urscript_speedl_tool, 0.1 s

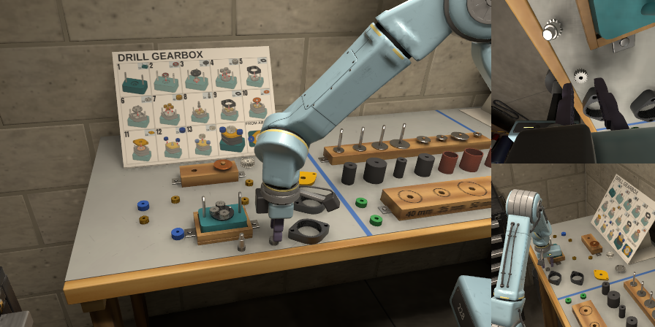R 66 471 552, 0 100 0, -6 0 100, 27. Base. Camera 506, 1 50 87, 100 -1 0

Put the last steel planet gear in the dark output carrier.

speedl(in_tool([-0.001, 0.005, 0.050, 0.00, 0.00, 0.06]), a=5)
rq_move(158)
set_base([0.000, 0.000, 0.00])
